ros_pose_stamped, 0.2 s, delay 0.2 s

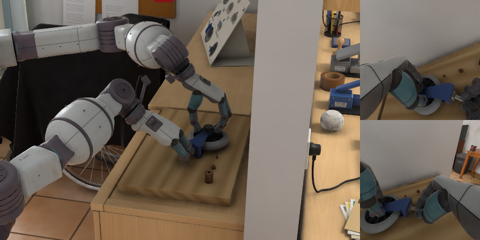R 843 -123 60, 40 40 -82, 71 -71 0, 4, tips 22 45 153, 29 68 154, 5 70 154. L 909 -16 90, -1 -2 -100, -99 -10 1, 40, tips 22 -28 153, 30 -88 154, 6 -88 154. Camera 984 -1634 916, -9 89 -45, 100 10 0
right_pose: {position: {x: 0.8430, y: -0.1226, z: 0.0600}, orientation: {x: -0.882, y: -0.365, z: -0.276, w: 0.115}}
right_gripper: {position: 0.0041}
right_thumb: {thumb_x: 0.0216, thumb_y: 0.0445, thumb_z: 0.1531}
right_index: {index_x: 0.0294, index_y: 0.0677, index_z: 0.1539}
right_middle: {middle_x: 0.0055, middle_y: 0.0703, middle_z: 0.1542}
left_pose: {position: {x: 0.9089, y: -0.0163, z: 0.0898}, orientation: {x: 0.742, y: -0.671, z: 0.001, w: 0.010}}
left_gripper: {position: 0.0397}
left_thumb: {thumb_x: 0.0216, thumb_y: -0.0281, thumb_z: 0.1531}
left_index: {index_x: 0.0297, index_y: -0.0879, index_z: 0.1543}
left_middle: {middle_x: 0.0058, middle_y: -0.0884, middle_z: 0.1541}

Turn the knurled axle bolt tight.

right_pose: {position: {x: 0.8432, y: -0.1233, z: 0.0596}, orientation: {x: -0.882, y: -0.365, z: -0.276, w: 0.115}}
right_gripper: {position: 0.0000}
right_thumb: {thumb_x: 0.0218, thumb_y: 0.0560, thumb_z: 0.1494}
right_index: {index_x: 0.0291, index_y: 0.0611, index_z: 0.1514}
right_middle: {middle_x: 0.0058, middle_y: 0.0668, middle_z: 0.1526}
left_pose: {position: {x: 0.9114, y: -0.0184, z: 0.0900}, orientation: {x: 0.941, y: -0.339, z: -0.002, w: 0.006}}
left_gripper: {position: 0.0399}
left_thumb: {thumb_x: 0.0215, thumb_y: -0.0275, thumb_z: 0.1530}
left_index: {index_x: 0.0292, index_y: -0.0880, index_z: 0.1548}
left_middle: {middle_x: 0.0058, middle_y: -0.0889, middle_z: 0.1544}
